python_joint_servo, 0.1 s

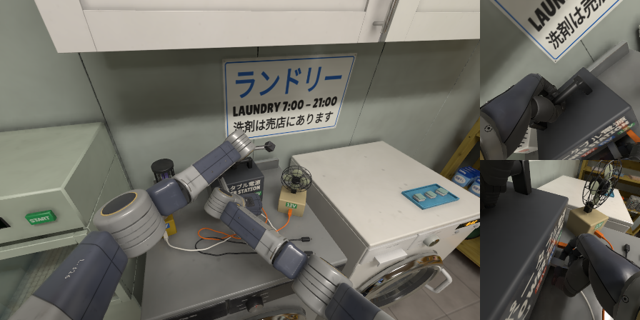R joints -9 53 -45 50 -14 -89 126, 665 -74 868, 46 7 -88, 24 -97 5, 4, tips 18 33 107, 18 59 108, 6 44 64, -9 41 58, -21 41 52. L joints -12 83 -72 30 32 -63 55, 746 -31 998, 19 6 -98, -98 -11 -19, 0, tips 16 -46 122, 20 -54 125, 5 -47 124, -13 -47 121, -28 -56 109. Torso joints 584. Base. Camera 123 -6 1463, 82 -6 -57, -8 -100 0
right.servo_j([-0.155, 0.918, -0.780, 0.873, -0.239, -1.561, 2.193])
right.gripper.move(0.004)
right.move_thumb(0.018, 0.033, 0.107)
right.move_index(0.018, 0.059, 0.108)
right.move_middle(0.006, 0.044, 0.064)
right.move_ring(-0.009, 0.041, 0.058)
right.move_little(-0.021, 0.041, 0.052)
left.servo_j([-0.211, 1.450, -1.252, 0.515, 0.552, -1.093, 0.960])
left.gripper.move(0.000)
left.move_thumb(0.016, -0.046, 0.122)
left.move_index(0.020, -0.054, 0.125)
left.move_middle(0.005, -0.047, 0.124)
left.move_ring(-0.013, -0.047, 0.121)
left.move_little(-0.028, -0.056, 0.109)
torso.move(0.584)
base.move(0.000, 0.000, 0.000)

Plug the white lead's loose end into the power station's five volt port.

right.servo_j([-0.157, 0.923, -0.781, 0.862, -0.241, -1.541, 2.189])
right.gripper.move(0.000)
right.move_thumb(0.019, 0.051, 0.096)
right.move_index(0.022, 0.042, 0.097)
right.move_ring(-0.010, 0.041, 0.057)
right.move_little(-0.021, 0.041, 0.051)
left.servo_j([-0.219, 1.428, -1.251, 0.504, 0.550, -1.085, 0.964])
left.move_thumb(0.018, -0.069, 0.109)
left.move_index(0.020, -0.036, 0.117)
left.move_middle(0.005, -0.041, 0.120)
left.move_ring(-0.012, -0.047, 0.122)
left.move_little(-0.027, -0.053, 0.108)
base.move(0.000, 0.000, -0.001)
